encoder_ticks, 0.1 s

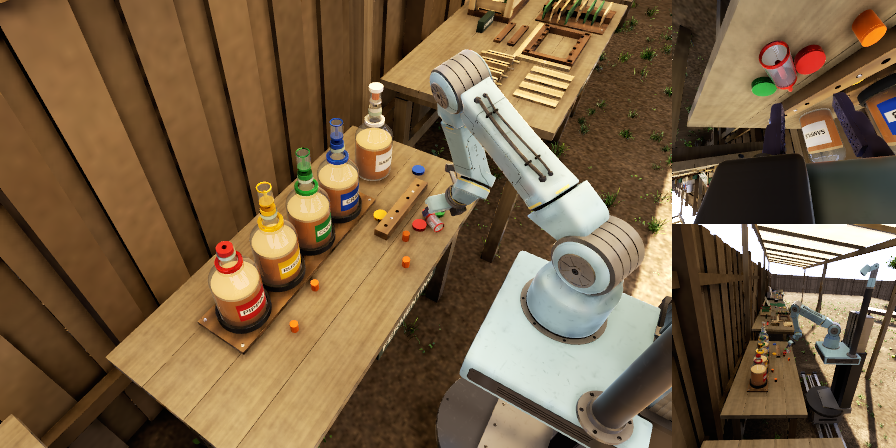R joints 20 62 -22 128 -19 -47 -127, 431 -265 87, 42 -19 -89, 58 81 10, 49. Torso joints 593. Base. Camera 146 667 1050, 39 -55 -74, -83 -56 -3
2270,2748,1799,3500,1830,1511,608,49,593,0,0,2048

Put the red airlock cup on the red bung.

2303,2793,1789,3496,1851,1404,573,49,592,0,0,2048
